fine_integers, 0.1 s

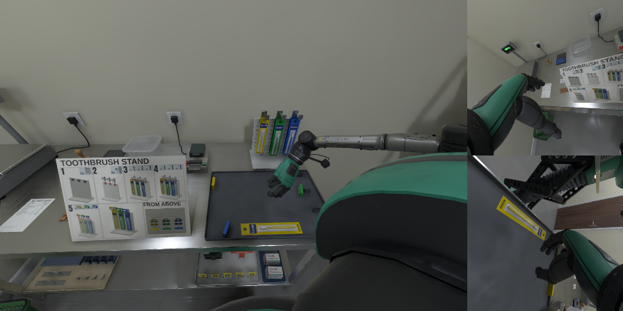R 339 -389 108, 43 25 -87, -63 77 -9, 35, tips 15 22 124, 24 71 125, 6 72 125, -10 40 66, -22 39 59. L 459 292 485, 0 1 -100, -100 0 0, 96, tips 15 12 123, 21 -106 124, 4 -106 125, -13 -107 122, -28 -104 102. Base. Head -31 39. Camera 75 -45 602, 66 -41 -63, -52 -85 0
33853,-38919,10809,-9102,24597,1170,3509,1498,2165,12416,2376,7126,12530,608,7222,12548,-1010,4013,6576,-2156,3929,5933,45867,29173,48518,-22204,22164,58,9600,1506,1202,12308,2107,-10566,12423,401,-10620,12530,-1251,-10691,12154,-2811,-10438,10221,0,0,0,-5482,6802

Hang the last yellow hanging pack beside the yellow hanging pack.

31063,-36067,9451,-11386,25693,933,3548,1575,2110,12404,2363,7198,12536,607,7224,12545,-1016,4014,6577,-2123,3978,5864,45871,29168,48512,-22207,22168,54,9600,1506,1202,12308,2107,-10567,12423,401,-10620,12530,-1251,-10691,12154,-2811,-10438,10222,-3,-5,0,-5477,6799
